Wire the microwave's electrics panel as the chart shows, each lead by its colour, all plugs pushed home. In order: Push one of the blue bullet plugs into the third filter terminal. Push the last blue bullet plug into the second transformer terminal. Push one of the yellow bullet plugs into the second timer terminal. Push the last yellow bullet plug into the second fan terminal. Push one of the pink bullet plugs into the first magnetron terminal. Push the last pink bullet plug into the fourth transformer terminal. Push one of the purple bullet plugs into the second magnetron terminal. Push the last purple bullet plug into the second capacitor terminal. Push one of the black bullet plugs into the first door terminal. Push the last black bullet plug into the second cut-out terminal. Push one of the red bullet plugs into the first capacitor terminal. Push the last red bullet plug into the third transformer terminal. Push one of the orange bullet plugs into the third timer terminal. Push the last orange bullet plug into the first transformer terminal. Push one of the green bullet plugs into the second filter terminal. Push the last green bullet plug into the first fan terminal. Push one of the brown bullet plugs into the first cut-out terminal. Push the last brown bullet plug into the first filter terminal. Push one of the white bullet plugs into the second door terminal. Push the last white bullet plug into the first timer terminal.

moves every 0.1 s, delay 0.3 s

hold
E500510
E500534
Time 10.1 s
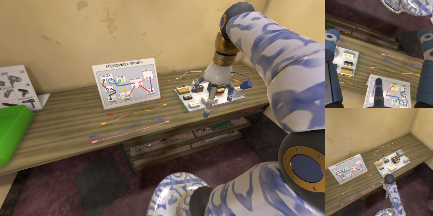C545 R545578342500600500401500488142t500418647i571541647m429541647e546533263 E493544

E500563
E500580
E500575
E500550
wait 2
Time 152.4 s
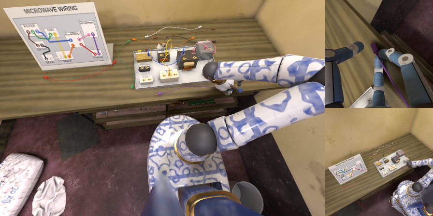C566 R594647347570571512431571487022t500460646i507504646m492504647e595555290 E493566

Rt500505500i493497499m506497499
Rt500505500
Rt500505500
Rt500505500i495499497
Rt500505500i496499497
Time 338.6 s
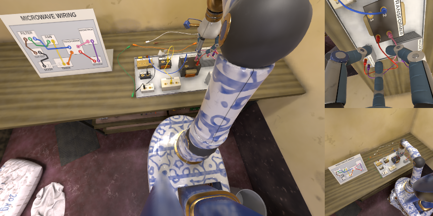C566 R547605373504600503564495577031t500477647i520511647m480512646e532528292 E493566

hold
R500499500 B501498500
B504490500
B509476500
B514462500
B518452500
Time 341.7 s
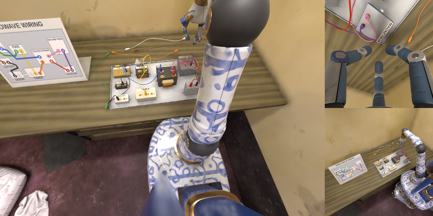C566 R536602390501600500475500597031t500477647i520511647m480512646e531535309 E493566

R488513520500466501500
R487514520500466502500
R487518520501467502500
R487522520502467501500
R487525520502467501500
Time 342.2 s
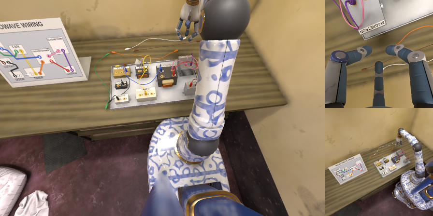C566 R529608401500600500423500564031t500477647i520511647m480512646e531542320 E493566

R487529521502466501500
R488531520503466501500
R488532518503467501500
R490532515501469501500
R493531510499472501500
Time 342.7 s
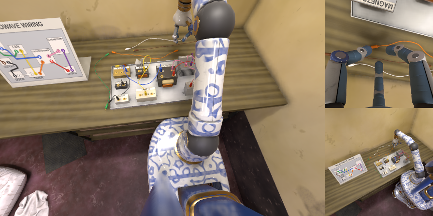C566 R522620412498600500400498508031t500477647i520511647m480512646e531551331 E493566

R497526505499478501500
R500518502499485501500
R500509500500492501500
R500503500
R500499499500500500500
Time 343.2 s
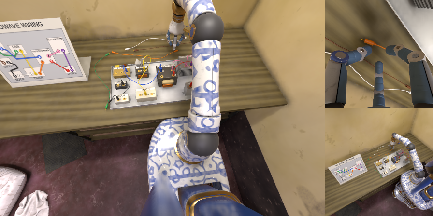C566 R518636418497600499410496457031t500477647i520511647m480512646e532562340 E493566

hold
hold
Rt500488500i496498500m504498500
Rt500486500
R500500500t500487500
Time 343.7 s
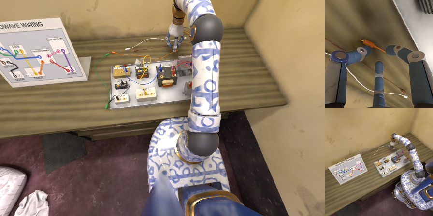C566 R518639419496600498413495450031t500477647i520511647m480512646e532563341 E493566

hold
hold
hold
hold
hold
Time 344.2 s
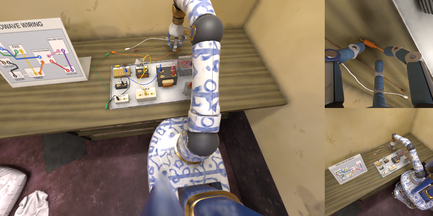C566 R518639419496600498413495450035t500462647i517510647m483510646e532563341 E493566

hold
R501508501500497500500
R502517503500494500500
R502521503500494500500
R501518501
R500510499
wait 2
